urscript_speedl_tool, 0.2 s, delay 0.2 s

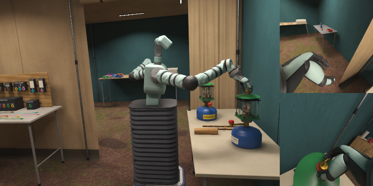R 659 278 1337, 35 93 10, 28 0 -96, 39, tips 12 13 104, 18 64 105, 3 65 105. L 215 251 2424, 60 74 -30, -24 -19 -95, 30, tips 13 -18 104, 18 -61 105, 3 -60 105. Base. Camera 638, -1 18 98, 100 7 0

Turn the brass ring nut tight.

speedl(in_tool([-0.003, 0.000, 0.006, 0.19, 0.01, -0.45]), a=5) # right
rq_move(133) # right
set_thumb([0.000, 0.000, 0.000]) # right
set_index([0.000, 0.000, 0.000]) # right
set_middle([0.000, 0.000, 0.000]) # right
speedl(in_tool([-0.001, 0.001, -0.001, 0.00, 0.00, 0.00]), a=5) # left
rq_move(159) # left
set_thumb([0.000, 0.000, 0.000]) # left
set_index([0.000, 0.000, 0.000]) # left
set_middle([0.000, 0.000, 0.000]) # left
set_base([0.000, 0.000, 0.00])
